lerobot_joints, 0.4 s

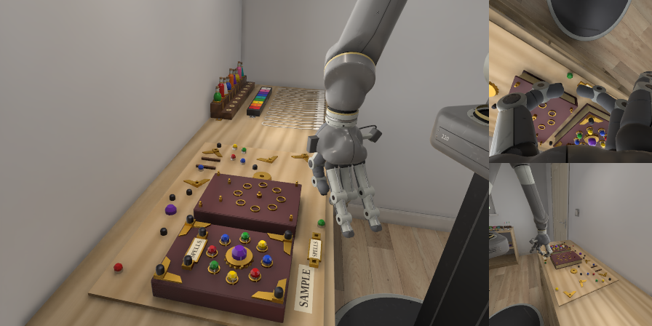R joints 13 21 -4 143 -1 19 -118, 368 -89 88, -1 0 -100, -6 100 0, 21, tips 0 -24 158, 30 122 160, 0 21 160, -30 122 160. Torso joints 799. Base. Camera 707 467 502, -22 -85 -47, -97 24 3
{"j1.pos": 12.5, "j2.pos": 21.0, "j3.pos": -3.7, "j4.pos": 142.9, "j5.pos": -0.7, "j6.pos": 19.2, "j7.pos": -118.3, "grip.pos": 14, "thumb_x.pos": 0.0, "thumb_y.pos": -23.5, "thumb_z.pos": 157.9, "index_x.pos": 30.3, "index_y.pos": 121.9, "index_z.pos": 159.5, "middle_x.pos": 0.0, "middle_y.pos": 20.6, "middle_z.pos": 159.8, "ring_x.pos": -30.3, "ring_y.pos": 121.9, "ring_z.pos": 159.5, "t1.pos": 798.5, "forward.pos": 0.0, "left.pos": 0.0, "turn_left.pos": 0.0}

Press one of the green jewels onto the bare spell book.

{"j1.pos": 13.9, "j2.pos": 27.2, "j3.pos": -2.1, "j4.pos": 142.5, "j5.pos": 1.5, "j6.pos": 12.2, "j7.pos": -117.0, "grip.pos": 14, "thumb_x.pos": 0.0, "thumb_y.pos": -23.4, "thumb_z.pos": 157.9, "index_x.pos": 30.3, "index_y.pos": 125.9, "index_z.pos": 155.6, "middle_x.pos": 0.0, "middle_y.pos": 20.9, "middle_z.pos": 159.9, "ring_x.pos": -30.3, "ring_y.pos": 125.9, "ring_z.pos": 155.6, "t1.pos": 798.6, "forward.pos": -0.1, "left.pos": 0.0, "turn_left.pos": 0.0}
